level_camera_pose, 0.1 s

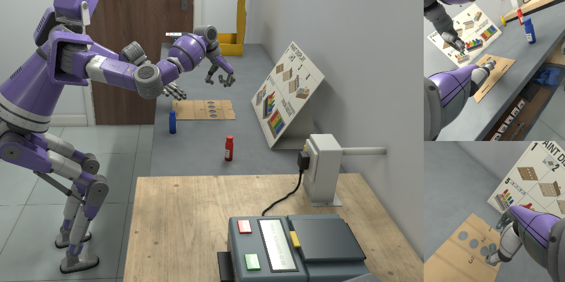R 43 616 1605, -22 97 -3, 96 23 16, 25, tips 16 19 106, 16 75 107, 6 43 74, -10 41 66. L -192 694 1626, 8 99 -6, -95 10 31, 28, tips 56 -104 74, 26 -141 101, 5 -153 102, -17 -145 97. Base. Camera 1566, 1 47 88, 100 -3 0
R511654651478597497596523516025t500500500i500500500m500500500r500500500 L452673657508599494405510531028t500500500i500500500m500500500r500500500 B500500500

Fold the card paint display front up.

R514660651475597496595526516025i500500499 L453680651508599494406510531028i501498496
